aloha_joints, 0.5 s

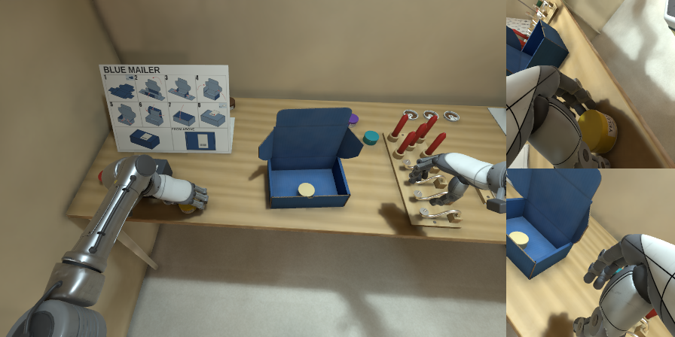R joints 108 67 -115 128 45 -36 89, 611 -115 196, 4 12 -99, 91 39 9, 48, tips 13 19 134, 25 83 135, 7 83 135, -12 83 132. L joints 37 71 -33 76 114 -73 -93, 630 511 21, 26 0 -97, -1 100 0, 68, tips 12 -9 134, 25 -93 135, 7 -93 136, -11 -93 131. Torso joints 597. Base. Camera 253 273 743, 59 5 -81, 7 -100 -1
[0.653, 1.242, -0.582, 1.325, 1.990, -1.278, -1.628, 0.65, 0.012, -0.009, 0.134, 0.025, -0.093, 0.135, 0.007, -0.093, 0.136, -0.011, -0.093, 0.131, 1.883, 1.174, -2.010, 2.241, 0.783, -0.632, 1.560, 0.46, 0.013, 0.019, 0.134, 0.025, 0.083, 0.135, 0.007, 0.083, 0.135, -0.012, 0.083, 0.132, 0.597, 0.000, 0.000, 0.000]

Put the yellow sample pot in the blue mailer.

[0.653, 1.242, -0.582, 1.325, 1.990, -1.278, -1.628, 0.42, 0.014, -0.022, 0.134, 0.025, -0.078, 0.135, 0.007, -0.082, 0.136, -0.011, -0.079, 0.131, 1.883, 1.174, -2.011, 2.241, 0.783, -0.632, 1.560, 0.46, 0.013, 0.019, 0.134, 0.025, 0.082, 0.135, 0.007, 0.083, 0.135, -0.012, 0.084, 0.132, 0.597, 0.000, 0.000, 0.000]
